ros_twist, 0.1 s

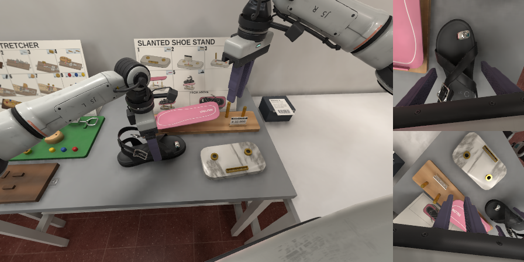R 496 -262 202, 5 2 -100, -42 91 0, 25. L 512 9 47, -1 0 -100, -100 -2 1, 104. Head -18 48. Camera 145 -24 492, 64 -21 -74, -31 -95 0

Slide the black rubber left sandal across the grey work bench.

right_twist: {linear: {x: 0.000, y: 0.000, z: 0.000}, angular: {x: 0.00, y: 0.00, z: 0.00}}
right_gripper: {position: 0.025}
left_twist: {linear: {x: 0.002, y: 0.005, z: -0.087}, angular: {x: 0.00, y: 0.00, z: 0.00}}
left_gripper: {position: 0.104}
head: {pan: 0.00, tilt: 0.00}
